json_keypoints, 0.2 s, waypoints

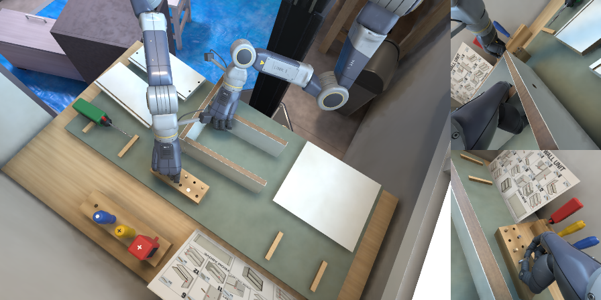R 622 -17 91, 0 0 -100, 81 58 0, 0, tips 18 37 106, 19 55 107, 6 45 63, -10 42 56, -22 41 51. L 400 -5 70, -2 16 -99, -100 0 2, 10, tips 8 -34 123, 20 -59 125, 4 -58 125, -13 -57 122, -28 -56 109. Base. Camera 751 179 840, -33 -14 -93, -55 83 7
{"right": {"points": [622.2, -17.2, 210.9, 613.5, -22.9, 91.0, 629.8, -11.2, 90.9], "thumb": [17.7, 36.6, 106.0], "index": [19.3, 55.2, 107.1], "middle": [6.3, 44.9, 62.7], "ring": [-10.2, 42.3, 55.9], "little": [-21.7, 41.4, 50.6]}, "left": {"points": [402.0, -24.0, 188.3, 384.8, -4.6, 70.2, 414.5, -4.8, 69.6], "thumb": [7.7, -33.9, 123.2], "index": [20.5, -58.9, 125.1], "middle": [4.4, -58.4, 124.8], "ring": [-13.1, -57.2, 122.1], "little": [-27.9, -55.9, 108.8]}, "base": [0.0, 0.0, 0.000]}

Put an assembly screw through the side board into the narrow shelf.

{"right": {"points": [618.7, -24.9, 239.0, 608.5, -30.2, 119.1, 625.6, -18.2, 118.9], "thumb": [18.0, 39.3, 104.7], "index": [19.8, 52.3, 105.8], "middle": [6.3, 44.9, 62.6], "ring": [-10.1, 43.1, 55.6], "little": [-21.4, 41.7, 50.8]}, "left": {"points": [402.0, -23.8, 186.9, 389.2, -4.3, 68.7, 409.2, -4.5, 68.2], "thumb": [17.1, -81.8, 93.3], "index": [19.5, -31.3, 111.1], "middle": [5.0, -45.2, 117.9], "ring": [-12.1, -50.9, 119.8], "little": [-26.5, -53.9, 108.9]}, "base": [-0.2, -0.6, -0.001]}
